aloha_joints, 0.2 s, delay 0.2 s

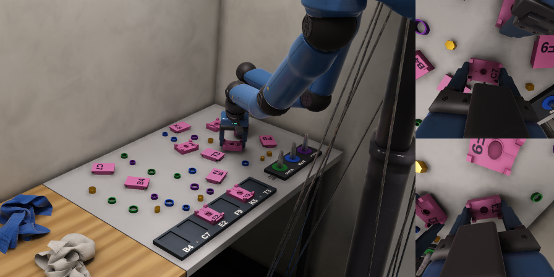R joints 31 3 90 0 -93 -40, 404 -408 27, 0 0 -100, 15 -99 0, 68. L joints -55 35 43 5 -64 -20, 401 -278 30, 6 -23 -97, -96 -28 0, 69. Torso joints 767. Base. Camera -34 1447 966, 26 -85 -46, -95 -32 5
[-0.964, 0.603, 0.746, 0.087, -1.121, -0.354, 0.73, 0.536, 0.056, 1.569, 0.000, -1.625, -0.690, 0.73, 0.767, 0.000, 0.000, 0.000]

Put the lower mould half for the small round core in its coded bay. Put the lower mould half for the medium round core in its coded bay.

[-0.905, 0.411, 1.186, 0.109, -1.379, -0.460, 0.70, 0.469, -0.022, 1.775, 0.000, -1.754, -0.424, 0.70, 0.767, 0.000, 0.000, 0.000]
